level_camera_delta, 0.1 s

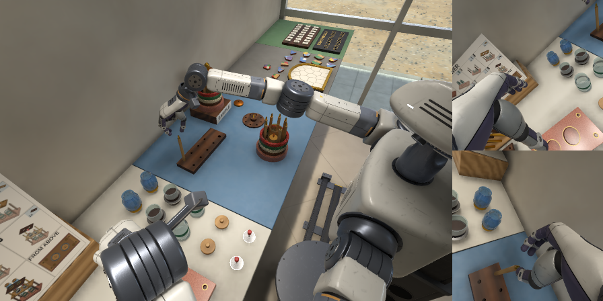R -205 585 639, 0 100 0, -99 0 -17, 29, tips 15 25 124, 24 69 126, 6 69 125, -10 40 66, -21 39 59. L -170 463 155, 0 100 0, 80 0 -60, 96, tips 15 12 123, 21 -106 124, 4 -106 125, -13 -107 122, -28 -104 102. Base. Camera 792, -2 74 67, 100 3 0

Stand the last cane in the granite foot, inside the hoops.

R504510509500501500499t500500500i500500500m500500500r500500500l501500500 L500499501500500500500 B500500500
